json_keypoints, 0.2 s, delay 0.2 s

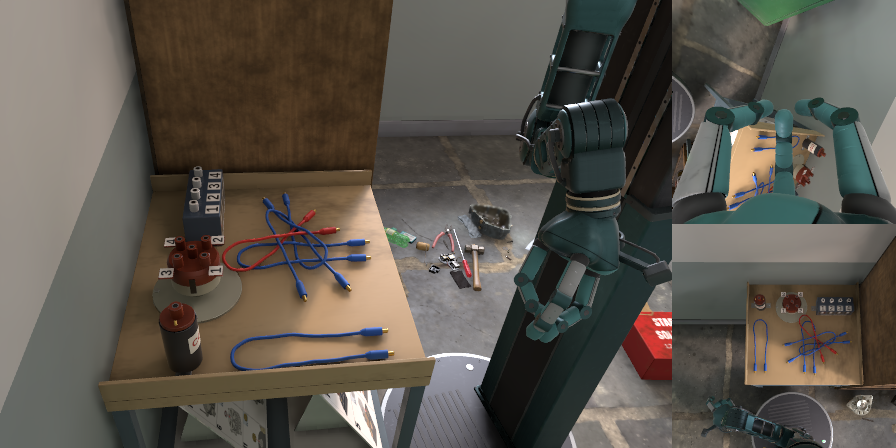R 270 279 210, 55 34 -76, 83 -23 50, 24, tips 0 -24 152, 21 12 153, 11 -6 130. Base. Camera 659 632 705, -26 -74 -62, -96 29 5
{"arm": {"points": [203.3, 238.8, 301.0, 251.7, 284.4, 198.8, 288.1, 274.3, 220.8], "thumb": [0.0, -23.7, 152.3], "index": [20.7, 11.9, 152.6], "middle": [11.2, -6.4, 130.2]}, "base": [0.0, 0.0, 0.000]}

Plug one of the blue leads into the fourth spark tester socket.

{"arm": {"points": [258.0, 160.9, 279.9, 325.8, 189.3, 182.6, 356.9, 181.6, 211.7], "thumb": [0.0, -23.8, 152.4], "index": [20.3, 12.0, 152.5], "middle": [11.7, -6.8, 130.7]}}
